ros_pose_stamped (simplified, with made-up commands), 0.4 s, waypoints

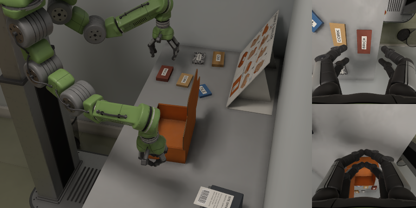R 523 -311 134, -2 25 -97, -100 -6 0, 0, tips 18 -6 146, 18 7 147, -18 7 147, -18 -6 147. L 376 330 119, 0 0 -100, -100 1 0, 81, tips 18 48 146, 18 -48 147, -18 -48 147, -18 48 147. Base. Camera 867 -1279 1253, -24 72 -65, 96 29 -4
right_pose: {position: {x: 0.5235, y: -0.3109, z: 0.1343}, orientation: {x: -0.721, y: 0.681, z: 0.094, w: 0.088}}
right_gripper: {position: 0.0000}
right_thumb: {thumb_x: 0.0181, thumb_y: -0.0055, thumb_z: 0.1465}
right_index: {index_x: 0.0184, index_y: 0.0068, index_z: 0.1467}
right_middle: {middle_x: -0.0184, middle_y: 0.0067, middle_z: 0.1468}
right_ring: {ring_x: -0.0184, ring_y: -0.0056, ring_z: 0.1471}
left_pose: {position: {x: 0.3757, y: 0.3304, z: 0.1192}, orientation: {x: -0.705, y: 0.709, z: -0.002, w: 0.001}}
left_gripper: {position: 0.0807}
left_thumb: {thumb_x: 0.0182, thumb_y: 0.0484, thumb_z: 0.1464}
left_index: {index_x: 0.0184, index_y: -0.0483, index_z: 0.1468}
left_middle: {middle_x: -0.0184, middle_y: -0.0476, middle_z: 0.1469}
left_ring: {ring_x: -0.0184, ring_y: 0.0478, ring_z: 0.1469}
base: {forward: 0.0000, left: 0.0000, turn_left: 0.000}

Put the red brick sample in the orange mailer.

right_pose: {position: {x: 0.5236, y: -0.3113, z: 0.1340}, orientation: {x: -0.721, y: 0.681, z: 0.095, w: 0.088}}
right_thumb: {thumb_x: 0.0181, thumb_y: -0.0016, thumb_z: 0.1446}
right_index: {index_x: 0.0184, index_y: 0.0021, index_z: 0.1446}
right_middle: {middle_x: -0.0184, middle_y: 0.0025, middle_z: 0.1447}
right_ring: {ring_x: -0.0184, ring_y: -0.0006, ring_z: 0.1441}
left_pose: {position: {x: 0.3753, y: 0.3288, z: 0.0327}, orientation: {x: -0.702, y: 0.712, z: -0.001, w: 0.000}}
left_gripper: {position: 0.0811}
left_thumb: {thumb_x: 0.0182, thumb_y: 0.0486, thumb_z: 0.1464}
left_index: {index_x: 0.0184, index_y: -0.0486, index_z: 0.1468}
left_middle: {middle_x: -0.0184, middle_y: -0.0478, middle_z: 0.1469}
left_ring: {ring_x: -0.0184, ring_y: 0.0487, ring_z: 0.1467}
base: {forward: 0.0000, left: -0.0002, turn_left: 0.000}
